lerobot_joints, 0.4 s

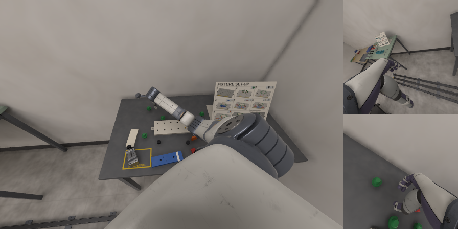R joints 27 26 -14 78 -1 -79 56, 623 -410 92, 0 -1 -100, 67 -75 0, 37, tips 15 20 124, 24 73 125, 6 73 125, -10 40 66, -21 39 60. L joints -33 71 82 118 89 -103 9, 332 511 484, 0 0 -100, -100 0 0, 96, tips 15 12 123, 21 -106 124, 4 -106 125, -13 -107 122, -28 -104 102. Torso joints 875. Base. Head -45 50. Camera 104 -54 722, 45 -45 -77, -71 -71 0
{"right_j1.pos": 26.8, "right_j2.pos": 26.1, "right_j3.pos": -13.9, "right_j4.pos": 78.2, "right_j5.pos": -0.8, "right_j6.pos": -78.7, "right_j7.pos": 55.7, "right_grip.pos": 39, "right_thumb_x.pos": 15.4, "right_thumb_y.pos": 20.3, "right_thumb_z.pos": 124.1, "right_index_x.pos": 23.7, "right_index_y.pos": 72.9, "right_index_z.pos": 125.3, "right_middle_x.pos": 6.2, "right_middle_y.pos": 72.8, "right_middle_z.pos": 125.3, "right_ring_x.pos": -9.8, "right_ring_y.pos": 40.2, "right_ring_z.pos": 65.8, "right_little_x.pos": -21.4, "right_little_y.pos": 38.8, "right_little_z.pos": 59.5, "left_j1.pos": -32.9, "left_j2.pos": 70.7, "left_j3.pos": 82.0, "left_j4.pos": 117.5, "left_j5.pos": 89.2, "left_j6.pos": -102.9, "left_j7.pos": 8.5, "left_grip.pos": 100, "left_thumb_x.pos": 15.0, "left_thumb_y.pos": 12.0, "left_thumb_z.pos": 123.1, "left_index_x.pos": 21.1, "left_index_y.pos": -105.6, "left_index_z.pos": 124.2, "left_middle_x.pos": 4.0, "left_middle_y.pos": -106.2, "left_middle_z.pos": 125.3, "left_ring_x.pos": -12.6, "left_ring_y.pos": -106.9, "left_ring_z.pos": 121.5, "left_little_x.pos": -28.2, "left_little_y.pos": -104.4, "left_little_z.pos": 102.2, "t1.pos": 875.0, "forward.pos": 0.0, "left.pos": 0.0, "turn_left.pos": 0.0, "pan.pos": -44.9, "tilt.pos": 50.1}

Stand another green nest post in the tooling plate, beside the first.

{"right_j1.pos": 39.5, "right_j2.pos": 19.8, "right_j3.pos": -18.3, "right_j4.pos": 56.1, "right_j5.pos": -0.3, "right_j6.pos": -65.5, "right_j7.pos": 49.3, "right_grip.pos": 39, "right_thumb_x.pos": 15.5, "right_thumb_y.pos": 20.3, "right_thumb_z.pos": 124.1, "right_index_x.pos": 23.6, "right_index_y.pos": 72.6, "right_index_z.pos": 125.2, "right_middle_x.pos": 6.2, "right_middle_y.pos": 72.5, "right_middle_z.pos": 125.0, "right_ring_x.pos": -9.9, "right_ring_y.pos": 40.3, "right_ring_z.pos": 65.8, "right_little_x.pos": -21.0, "right_little_y.pos": 39.1, "right_little_z.pos": 59.6, "left_j1.pos": -32.8, "left_j2.pos": 70.6, "left_j3.pos": 82.1, "left_j4.pos": 117.6, "left_j5.pos": 89.3, "left_j6.pos": -103.0, "left_j7.pos": 8.6, "left_grip.pos": 100, "left_thumb_x.pos": 15.0, "left_thumb_y.pos": 12.0, "left_thumb_z.pos": 123.1, "left_index_x.pos": 21.1, "left_index_y.pos": -105.6, "left_index_z.pos": 124.2, "left_middle_x.pos": 4.0, "left_middle_y.pos": -106.2, "left_middle_z.pos": 125.3, "left_ring_x.pos": -12.6, "left_ring_y.pos": -106.9, "left_ring_z.pos": 121.5, "left_little_x.pos": -28.2, "left_little_y.pos": -104.4, "left_little_z.pos": 102.2, "t1.pos": 875.0, "forward.pos": 0.0, "left.pos": 0.1, "turn_left.pos": 0.0, "pan.pos": -44.8, "tilt.pos": 50.1}
